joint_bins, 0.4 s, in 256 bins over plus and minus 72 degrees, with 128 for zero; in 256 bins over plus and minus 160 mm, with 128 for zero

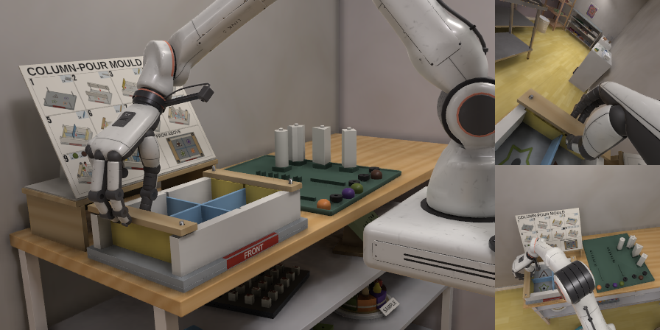R joints -24 29 95 31 58 -111, 555 365 115, -2 1 -100, 1 100 1, 34, tips 22 38 176, 34 94 178, 9 94 178, -14 61 79, -31 60 72. Torso joints 572. Base. Camera -218 1007 426, 60 -77 -23, -79 -61 -4

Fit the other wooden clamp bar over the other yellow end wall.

128 129 129 130 127 126 37 128 128 128 128 128 128 128 128 128 128 128 128 128 128 128 128 128 128 128
